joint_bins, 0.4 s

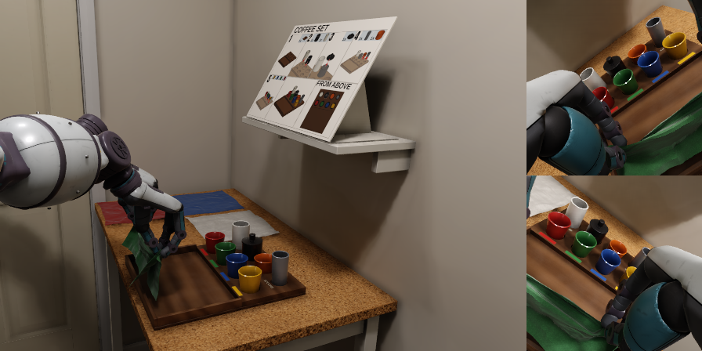R joints 19 81 -27 130 38 -57 59, 517 -384 153, 0 0 -100, 100 -4 0, 0, tips 21 53 151, 31 63 154, 6 64 153. L joints 48 6 -60 114 5 -102 52, 536 -192 152, 0 0 -100, -98 20 0, 0, tips 23 -52 151, 31 -69 155, 6 -65 152. Torso joints 537. Base. Camera 190 -1264 570, 55 80 -26, 83 -56 4

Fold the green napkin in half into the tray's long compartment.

119 139 127 130 123 139 138 0 128 128 128 128 128 128 128 128 128 126 126 124 128 124 127 130 0 128 128 128 128 128 128 128 128 128 128 128 128 128
